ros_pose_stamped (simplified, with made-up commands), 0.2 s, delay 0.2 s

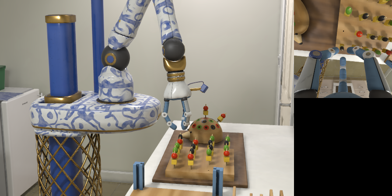R 352 -234 113, 11 -8 -99, -32 -95 4, 25, tips 0 -21 146, 18 10 146, -18 10 146. Base. Camera 558 -1656 503, -22 96 -20, 98 22 -1
pose: {position: {x: 0.3518, y: -0.2345, z: 0.1126}, orientation: {x: 0.985, y: -0.159, z: 0.062, w: 0.032}}
gripper: {position: 0.0251}
thumb: {thumb_x: 0.0000, thumb_y: -0.0207, thumb_z: 0.1460}
index: {index_x: 0.0177, index_y: 0.0102, index_z: 0.1461}
middle: {middle_x: -0.0179, middle_y: 0.0102, middle_z: 0.1463}
base: {forward: 0.0000, left: 0.0000, turn_left: 0.000}

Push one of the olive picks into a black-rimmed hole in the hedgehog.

pose: {position: {x: 0.3518, y: -0.2345, z: 0.1093}, orientation: {x: 0.985, y: -0.159, z: 0.062, w: 0.032}}
gripper: {position: 0.0253}
thumb: {thumb_x: 0.0000, thumb_y: -0.0208, thumb_z: 0.1460}
index: {index_x: 0.0173, index_y: 0.0099, index_z: 0.1461}
middle: {middle_x: -0.0182, middle_y: 0.0098, middle_z: 0.1463}
base: {forward: -0.0001, left: -0.0002, turn_left: 0.000}
